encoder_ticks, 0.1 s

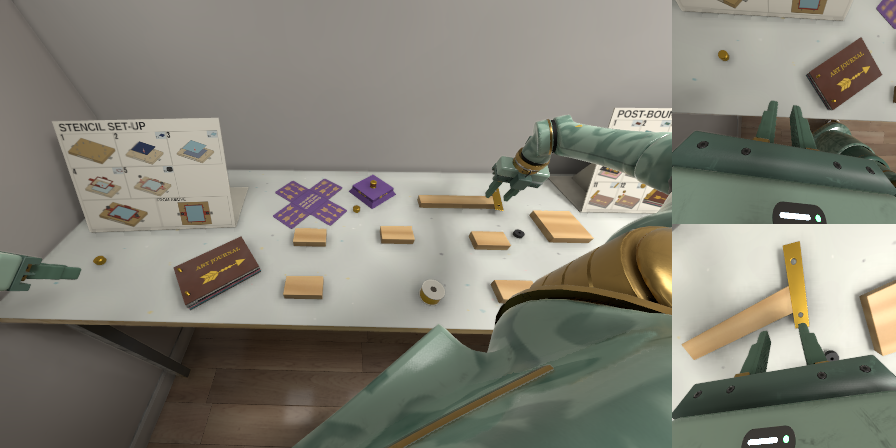R joints 104 96 -118 66 -103 70 0, 307 -747 75, 17 -13 -98, -76 -65 -4, 40. L joints 76 48 -66 93 -126 84 -28, 583 222 171, 34 -33 -88, -70 -71 0, 19. Torso joints 352. Base. Head -34 47. Camera 127 -45 538, 56 -38 -73, -57 -83 0
3237,3145,706,2804,871,2842,2047,40,2912,2594,1301,3105,615,3007,1729,19,352,0,0,2048,1657,2585

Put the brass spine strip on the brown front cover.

3218,3129,698,2755,877,2819,2044,37,2913,2595,1301,3106,615,3008,1730,19,351,0,0,2048,1657,2585
